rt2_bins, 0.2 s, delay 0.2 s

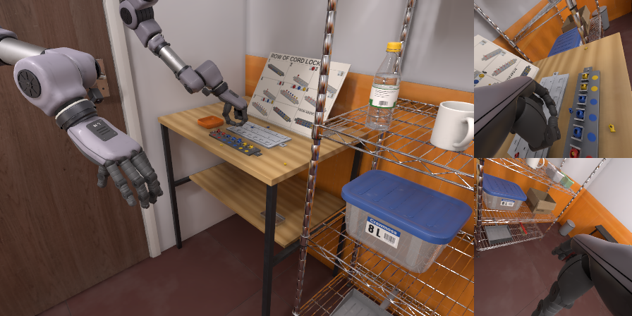R 167 -271 969, 0 0 -100, 100 0 0, 96, tips 15 -12 123, 26 105 124, 5 106 125, -16 106 122, -40 102 103. L 143 371 852, 0 0 -100, -98 -19 -1, 0, tips 16 -38 108, 21 -51 110, 5 -44 67, -12 -41 60, -27 -39 54. Base. Camera 524 -649 1273, -31 83 -45, 94 34 -1

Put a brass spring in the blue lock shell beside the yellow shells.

0 128 128 128 128 128 128 0 128 128 128 128 128 128 128 128 128 128 128 128 128 128 128 132 122 128 128 128 113 255 128 128 128 128 128 128 128 128 128 128 128 128 128 128 128 128 128 128
